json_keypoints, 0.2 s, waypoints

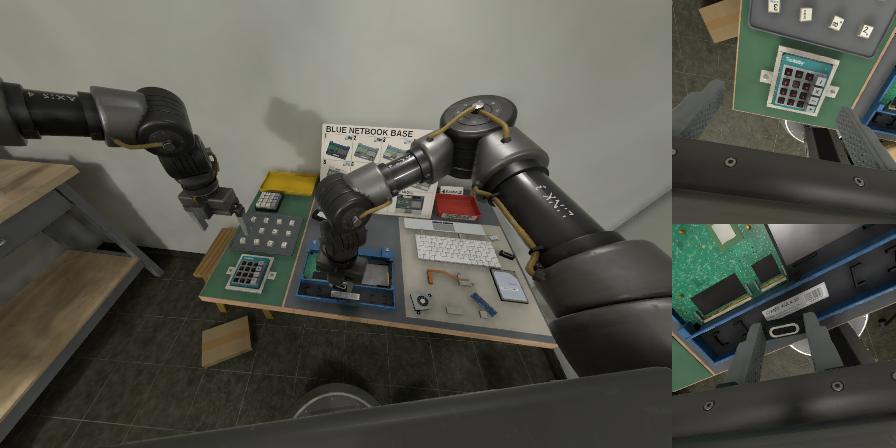R 403 -52 63, -1 0 -100, -46 -89 0, 39. L 546 238 165, 0 0 -100, -24 -97 0, 110. Base. Camera 129 -8 607, 67 -7 -74, -11 -99 0
{"right": {"points": [403.8, -52.0, 183.0, 416.5, -25.8, 63.0, 389.7, -78.0, 63.1]}, "left": {"points": [546.0, 238.2, 284.9, 530.2, 175.3, 164.8, 560.8, 301.6, 165.0]}, "base": [0.0, 0.0, 0.000]}

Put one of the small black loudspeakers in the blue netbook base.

{"right": {"points": [416.9, 3.6, 180.8, 420.2, 13.1, 60.8, 414.2, -6.0, 60.8]}, "left": {"points": [545.6, 237.8, 285.8, 529.7, 174.9, 165.8, 560.5, 301.2, 165.9]}, "base": [0.1, 0.0, 0.000]}
